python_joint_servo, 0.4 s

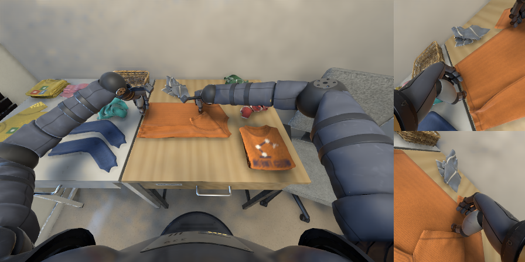R joints 89 16 -110 78 46 -47 76, 676 -9 831, 15 4 -99, 96 21 15, 37, tips 15 21 124, 21 73 126, 4 73 126, -12 73 121, -27 75 109. L joints 60 49 -57 101 49 -77 44, 601 246 880, -4 0 -100, -100 1 4, 27, tips 15 -26 125, 21 -68 125, 4 -68 125, -12 -68 122, -28 -71 109. Torso joints 622. Base. Head 0 52. Camera 125 0 1327, 61 0 -79, 0 -100 0
right.servo_j([1.560, 0.286, -1.924, 1.367, 0.802, -0.817, 1.319])
right.gripper.move(0.037)
right.move_thumb(0.015, 0.021, 0.124)
right.move_index(0.021, 0.073, 0.126)
right.move_middle(0.004, 0.073, 0.126)
right.move_ring(-0.012, 0.073, 0.121)
right.move_little(-0.027, 0.075, 0.109)
left.servo_j([1.047, 0.851, -0.992, 1.763, 0.849, -1.352, 0.773])
left.gripper.move(0.027)
left.move_thumb(0.015, -0.026, 0.125)
left.move_index(0.021, -0.068, 0.125)
left.move_middle(0.004, -0.068, 0.125)
left.move_ring(-0.012, -0.068, 0.122)
left.move_little(-0.028, -0.071, 0.109)
torso.move(0.622)
base.move(0.000, 0.000, 0.000)
head.move(0.001, 0.909)

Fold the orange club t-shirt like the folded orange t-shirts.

right.servo_j([1.593, 0.264, -1.899, 1.324, 0.887, -0.857, 1.266])
right.gripper.move(0.036)
right.move_ring(-0.013, 0.074, 0.122)
left.servo_j([1.059, 0.821, -0.990, 1.710, 0.828, -1.322, 0.751])
left.move_middle(0.004, -0.068, 0.126)
head.move(-0.001, 0.908)
